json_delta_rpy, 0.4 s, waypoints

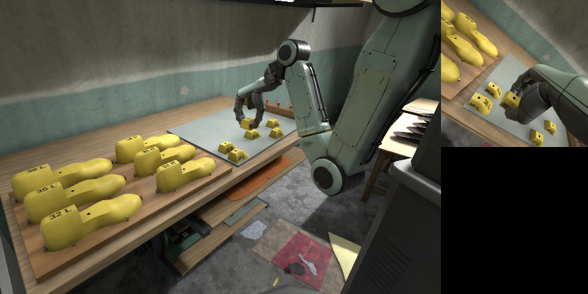R 438 113 127, -2 -2 -100, 87 49 -2, 33, tips 19 28 148, 30 79 150, 8 82 150, -13 50 69. Base. Camera -256 448 444, 83 -28 -48, -31 -95 2

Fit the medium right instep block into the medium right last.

{"arm": {"position": {"x": -8.1, "y": 92.5, "z": 9.1}, "rotation": {"roll": 0.0, "pitch": 0.6, "yaw": -0.7}, "grip": 0.16, "thumb": {"thumb_x": 2.3, "thumb_y": 24.6, "thumb_z": -6.8}, "index": {"index_x": -0.7, "index_y": -11.2, "index_z": -3.1}, "middle": {"middle_x": -0.1, "middle_y": -12.3, "middle_z": -4.3}, "ring": {"ring_x": 0.0, "ring_y": 0.3, "ring_z": -0.9}}}
